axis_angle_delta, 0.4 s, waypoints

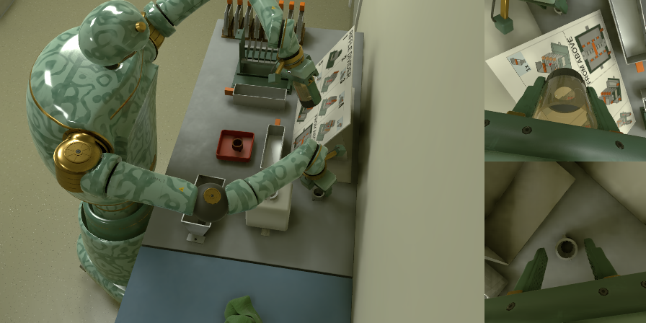R 664 -1 54, 19 25 -95, 80 -60 0, 54. L 598 145 265, 41 -7 -91, -70 62 -36, 56. Base. Camera 616 -854 1238, -13 60 -79, 98 18 -2

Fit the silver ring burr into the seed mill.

right position: -0.2 0.1 -2.7; rotation: 0.26 -0.97 -0.02 0.6; gripper: 5.1
left gripper: 5.1
base: 0.0 0.0 0.0
